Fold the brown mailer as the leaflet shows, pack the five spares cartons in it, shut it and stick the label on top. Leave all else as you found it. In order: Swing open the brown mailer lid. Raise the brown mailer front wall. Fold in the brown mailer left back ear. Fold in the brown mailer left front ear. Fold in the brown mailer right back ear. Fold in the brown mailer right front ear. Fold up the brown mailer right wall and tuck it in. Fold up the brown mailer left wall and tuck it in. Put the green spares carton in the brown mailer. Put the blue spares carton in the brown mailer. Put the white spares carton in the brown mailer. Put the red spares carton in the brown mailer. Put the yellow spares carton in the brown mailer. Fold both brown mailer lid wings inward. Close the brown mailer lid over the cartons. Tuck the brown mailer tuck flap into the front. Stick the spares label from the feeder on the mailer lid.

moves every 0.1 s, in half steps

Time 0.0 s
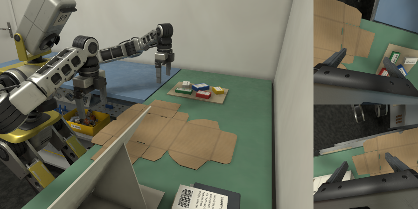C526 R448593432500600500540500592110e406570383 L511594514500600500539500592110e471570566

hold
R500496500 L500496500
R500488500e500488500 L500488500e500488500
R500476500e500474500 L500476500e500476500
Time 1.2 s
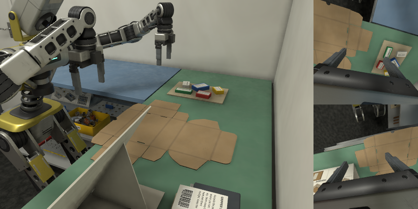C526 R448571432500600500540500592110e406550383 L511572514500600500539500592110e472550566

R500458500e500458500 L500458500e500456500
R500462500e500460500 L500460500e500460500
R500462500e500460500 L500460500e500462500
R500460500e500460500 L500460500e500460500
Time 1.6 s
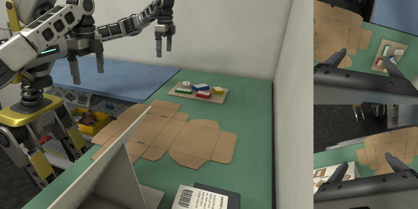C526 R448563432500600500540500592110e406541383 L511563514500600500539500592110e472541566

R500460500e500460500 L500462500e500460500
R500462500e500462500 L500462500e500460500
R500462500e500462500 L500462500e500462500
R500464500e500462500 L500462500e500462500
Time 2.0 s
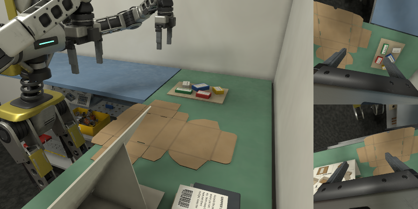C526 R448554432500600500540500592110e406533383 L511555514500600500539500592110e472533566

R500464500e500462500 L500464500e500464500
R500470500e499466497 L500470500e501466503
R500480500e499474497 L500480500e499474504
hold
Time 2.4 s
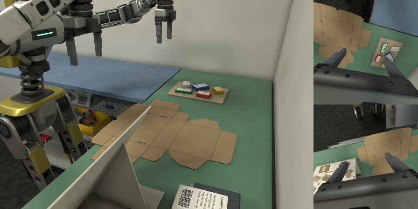C526 R448549432500600500540500592110e406526383 L511549514500600500539500592110e472526566

hold
hold
hold
hold
R499512540519506504460e497494498 L496516481482488505460e495502514
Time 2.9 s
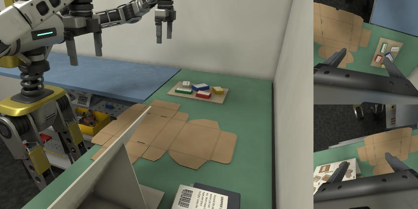C526 R448549432500600500540500592110e406526383 L511550514500600500539500592110e472525566

R496522580540512508460e493494495 L494532459466478511460e493514524
R491522601551516514460e499512497 L491536450457470517460
R489514604555518519460e509536501 L490530447454466521460
R488502606556522524460e514546505 L490522447453462526460
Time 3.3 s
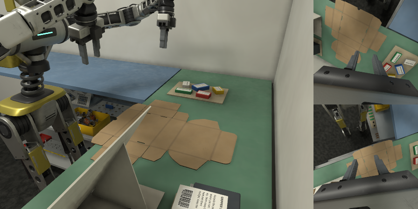C526 R446553451493594533550475583033e406528382 L509556505492595471518530594029e470531572

R487490607558526528467 L491512445453458529471
R488476606559530534500 L493500447450454534500
R491462598561532542500 L498492450449450538500
R498448591561534549500 L506482456450448544500
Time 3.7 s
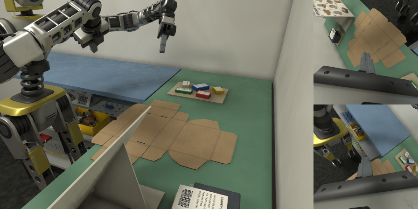C526 R444549473483569571574461555000e409539384 L508557493487576436478560577000e467538577

R508438581560536554500 L516472460450446551500
R521430568561538559500 L525462467450444555500
R534424553561538566500e500550510 L534456475447442559500
R552420534559538573500e499542509 L549452485447442563500
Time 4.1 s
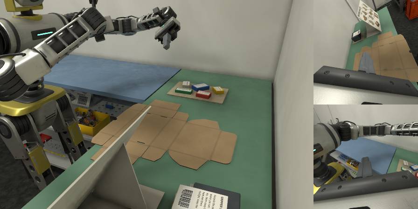C526 R447535487486524596597483518000e410550386 L513550486496543410429562533000e464545583

R570422519559540577500 L563450497446442567500
R588432500558540581500 L575454508446442572500
R603444481559538584500 L584458519444442573500
R617460461559538587500 L594466533441442576500
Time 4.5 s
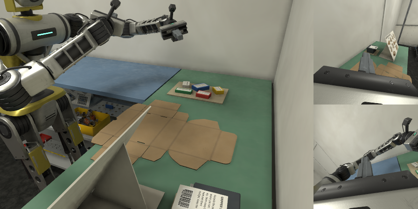C526 R465520488513482597592539495000e409558389 L528540487524509403404518478000e461548586

R627478447560540590500 L600476542439444577500
R633502431560540590500 L603492552437444578500
R634524418560540590500 L603504559437446578500
R631550406561540588500 L598522563434446578500
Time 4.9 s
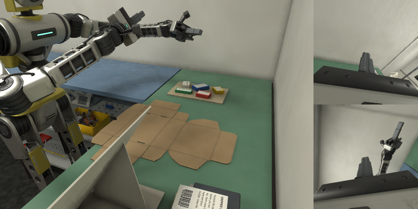C526 R493519474557467575546589503000e409560389 L550538498561492421430449450000e460549586

R624570398561542588500 L591536565432446577500
R609590391560544585500 L579558562433446575500
R596604386559546584500 L568570557436446575500e515496479
R574618386558548581500 L552584548437448573500e520504470
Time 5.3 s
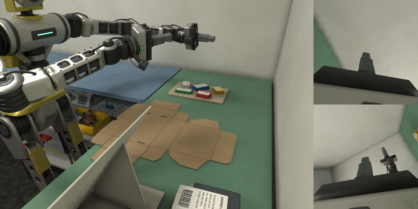C526 R517537452591490540493591540000e409557388 L567548512589504454490404473000e463547583

R553624388556550577500 L535594537437448573500
R529630394553552575500 L516598526441446571500
R510626400552552572500 L499602512445448569500
R489622410550554568500 L481604499451450568500
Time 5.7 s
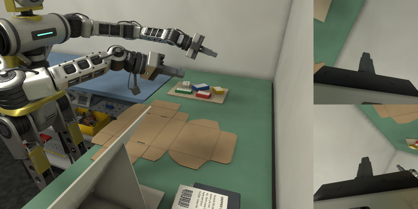C526 R524564429594533509473556578000e410556389 L571569517590538480542412523000e467549576

R472618420545554565500 L467600487456450567500
R456606430542554563500 L451592476462450566500
R444598437538552561500 L438586467466452564500
R435594450535552558500 L426584459471456563500e515510450
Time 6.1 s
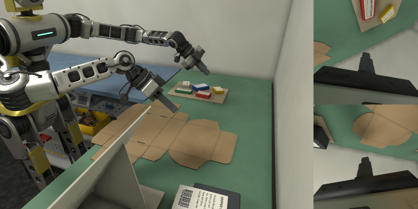C526 R516587414569572493492518598000e412558391 L562590513568573493559451564000e471553565

R428594460531550558500 L420588454478460560500e514510449
R426594471527548553500 L414588453485462557500e509522445
R424596477525546551500 L409592452487464557500e504530445
R423590485522542549500 L408584451491468555500
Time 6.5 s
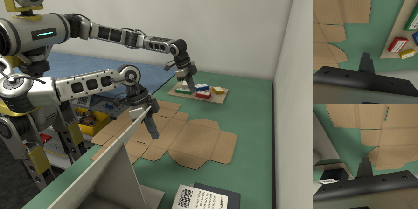C526 R500608407532595493525499597000e412561394 L543609502532595496551487585000e473557554

R429574490518536544500 L413570457496474548500
R455542495511522527500 L446540473500486529500
R484514499503508509500 L480514491
L497500501501500503500
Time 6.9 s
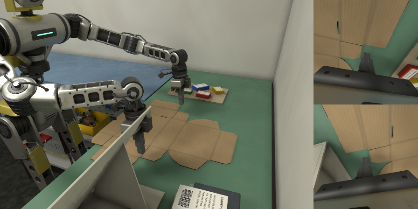C526 R490618405511599498542498591000e413564396 L531618496510599497542499591000e473561547

hold
hold
hold
hold
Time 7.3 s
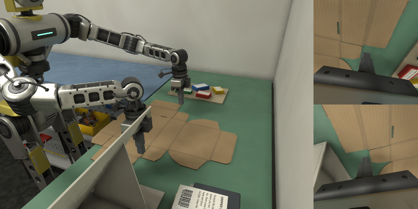C526 R490618405510599497541498591000e413564396 L531618496510599497542499591000e473561547

R500524500 L501524498
R500546500 L501546498
R499548502 L498548499
R499532502500500500500 L497532501
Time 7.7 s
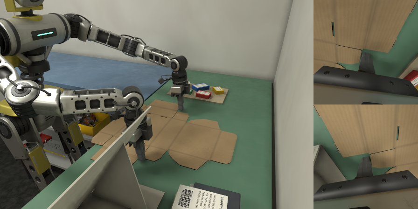C526 R490626406510599497541498591000e413567397 L531626496510599497542499591000e472564545

R489516505 L491516503
R483504510 L483506510
R482500519 L479500517498500499500
R484500530498500499500 L477500526498498499500
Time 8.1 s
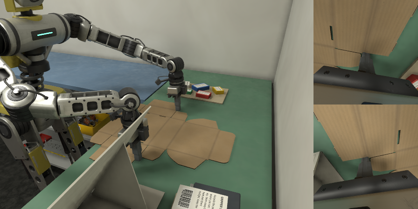C526 R487627409511599497541498591000e410569396 L528627499510599496542499591000e471565550

R484500537497500498500 L479500534498498499500
R479500541e488506492 L477500540497500498500
R468500543498498499500 L465500544497500498500
R459500542497498498500 L457502545
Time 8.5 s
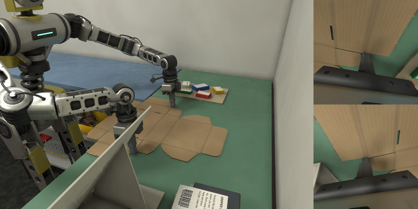C526 R482627416512599495541499591000e408571394 L523627506512599495541500591000e468566562

R461502532 L460502533500500500500e484494552
R471502517 L471500517
R485500507 L484500506500500500500
R496498499 L496500502
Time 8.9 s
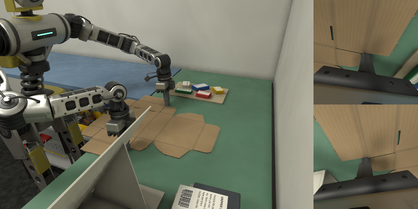C526 R476627421513599494541500591000e404573392 L516627511513599494541500591000e465566570

R503490495 L507492500
R508476491 L514480497
R512438486 L517460500
R510408485 L517448504
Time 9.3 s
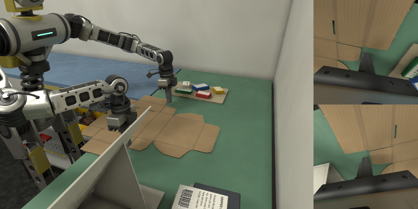C526 R478618419513599494541500591000e405570391 L519621511513599494541500591000e466564570

R505430489 L511464505
R501474496 L504486501
hold
hold
B500500499
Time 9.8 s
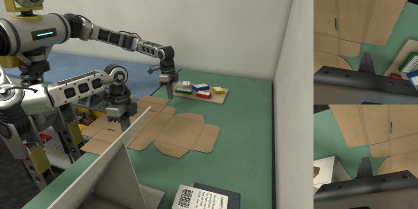C526 R478612418513599494541500591000e406567390 L520618511513599494541500591000e467562570

B503500489
B509500472
R499502497 B514499456
L501502496 B515499450
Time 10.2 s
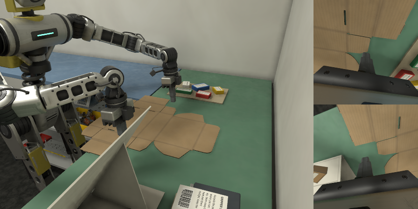C526 R475612409512599493547500588000e401567386 L524618499512599493548500588000e475562561

B513500456
B508500472
hold
R501498503 L501500503
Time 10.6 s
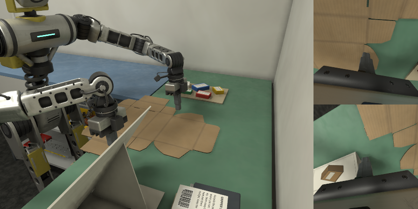C526 R470612397512599493555500584000e395567382 L527618483511599493555500583000e484562549

hold
R502500501
L500500500
hold
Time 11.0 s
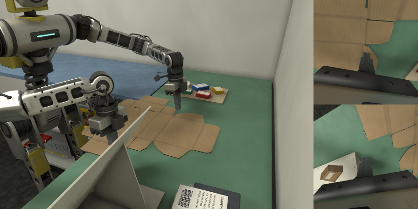C526 R470612398512599492555500584000e395567382 L527618484512599493555500583000e483562550

hold
hold
R502506550498494499500 L498488520469498506540
R504512600499486497500 L499474540437498510540
R505512627498484496500 L500464553422498512540
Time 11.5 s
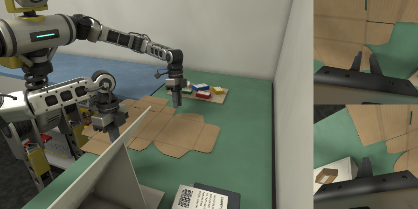C526 R471613408513599493551500586000e398569385 L526616488508596472554520582039e479562562

R505512623498484496500 L500464546420498513540
R497514617498482496500 L501468527420496513540
R485512616497480493500 L505476511422496512533
R467508611497478486500e509520526 L506486492423496510500
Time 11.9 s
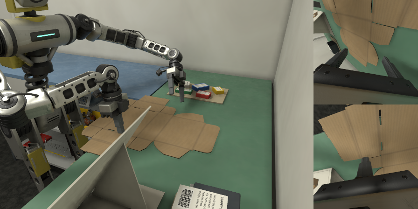C526 R470615431517598493541500591000e404574394 L526610494502570429549561562103e468562578

R451506607495476482500e500520517 L505494479424496511500
R445504605496474481500 L504506476437496510500
R443504607496472481500 L504514481452496506500e481578458
R445506605495472482500 L501510488473498503500e484550470
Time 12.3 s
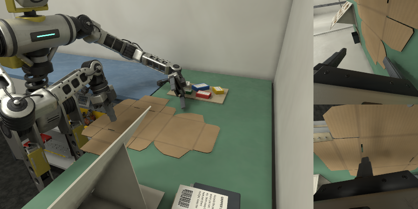C526 R459617457533594494520499598000e404579399 L528610490501525403543587523110e464577573

R445510601495474482500
R455528583496484488500
R465546561499492494500 L498502499
R481546531
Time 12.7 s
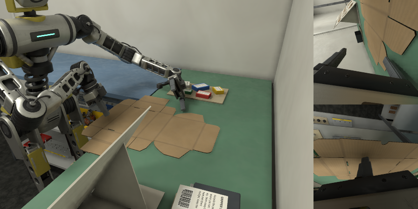C526 R449622475542591496508500600000e405584408 L527611490501521402542589519110e463579571

R493536510
R500532500
R501528498 L501500496
R501518498 L500500471
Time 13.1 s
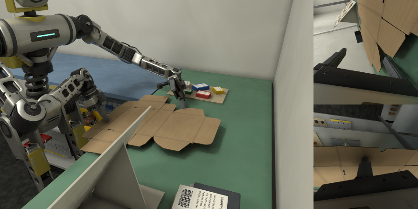C526 R448629476542591497507500600000e403587409 L527611489501521402542589520110e463579571

L501500445
L501498435
R498498499 L501500442
R501478498501500496500 L501500452
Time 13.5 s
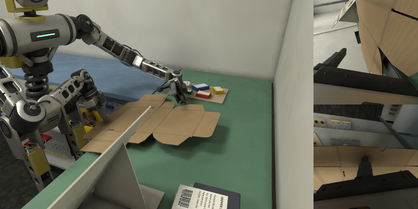C526 R448630476542591497507500600000e403587409 L527611477501521402542589519110e465582565

R511456498499500487500e515482496 L502500462
R558450501497504469500e525476503 L501500477
R604456504494506449500e529478515 L500500493
R631474503493510439500e525488527
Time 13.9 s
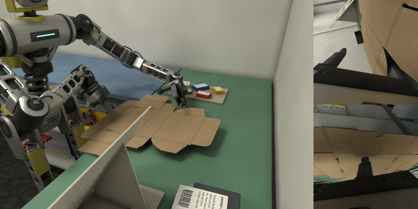C526 R459621476560579494510500600000e407583410 L528611472501521402542589520110e466583561

R629490504493512439500e521498536
R581508502496508461500
R529522503
R504532501
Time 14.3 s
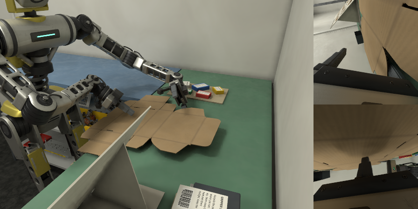C526 R477622477580559487516500599000e410584416 L528611472501521402542589519110e466583562

R500534500
R498526499
R497524498
R497522498
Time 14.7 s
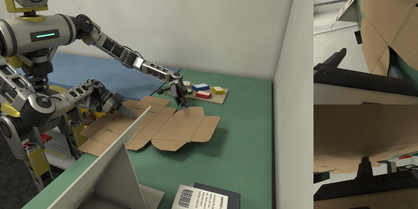C526 R477625477581557488515499599000e408585416 L527611472501521402542589520110e466583562

hold
hold
L499492502479512488460
L495482507461526476460
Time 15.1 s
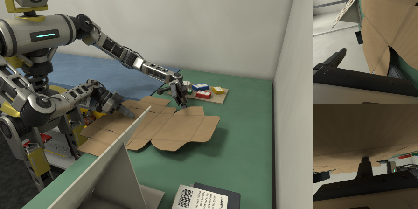C526 R477625477581557488515499599000e408586416 L527610472499516401545588513103e466585560

L473458518455534464460
L447434527457536453478
L425432538469536442500
L412444544483536433500
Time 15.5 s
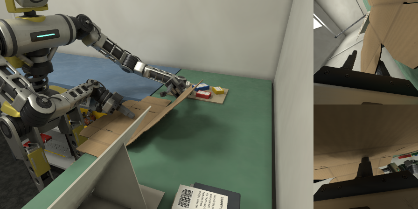C526 R477625477582557488515499599000e408586416 L518599478475492403570568477051e466587556

L404464548492528424500
L402484551494522418500
L403506549494518418500
L409520547493516422500
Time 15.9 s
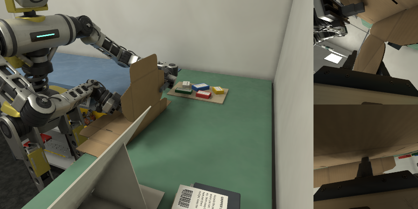C526 R477625477581557488515499599000e408586416 L497595488459509409590517461051e457584573

L420534542496516432500
L432542538498516443500
L448544530499514453500
L461540522497512462500
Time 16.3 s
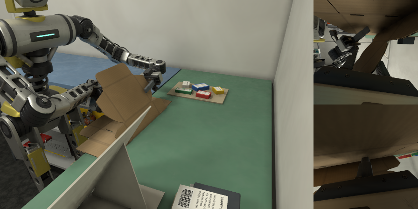C526 R477625477581557488515499599000e408586416 L482603496458526413584476452051e446582583

L479524512499508477500
L500504500499502497500
L539468478506492531500
L578440457508484562500
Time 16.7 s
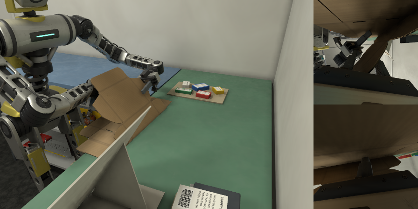C526 R477625477581557488515499599000e408586416 L482603496457527414584475451050e446583583

L604442445508482581500
L611464445506482587500
L610490457502484582500e569510407
L605510471500486573500
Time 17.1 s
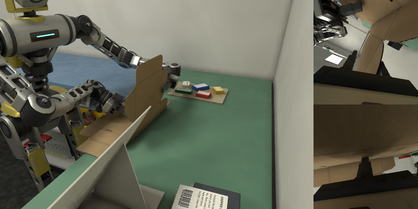C526 R477625477581557488515499599000e408586416 L505595486459505409587530462050e462585565

L588518495499492550500
L568518518500496529500
R496518495 L558516535500496517500
R481494496494498515500 L548510560504492512500
